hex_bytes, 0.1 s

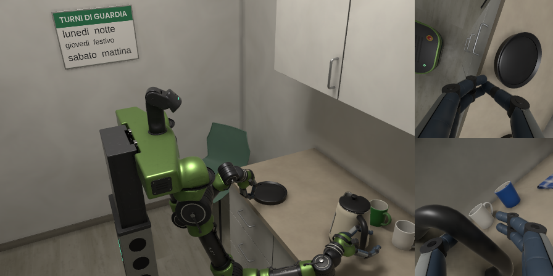R 578 992 1012, 98 7 20, 13 55 -83, 41, tips 0 -29 145, 12 29 147, -12 29 147. L 158 1017 1363, 25 94 23, 76 -34 55, 0, tips 0 5 144, 12 -3 146, -12 -3 146. Camera 2007, -2 46 89, 100 5 0

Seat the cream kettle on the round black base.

8047F180280280182FBE48008138008007EE8008007EE800800800800800800800FFA800800800800800800800800800
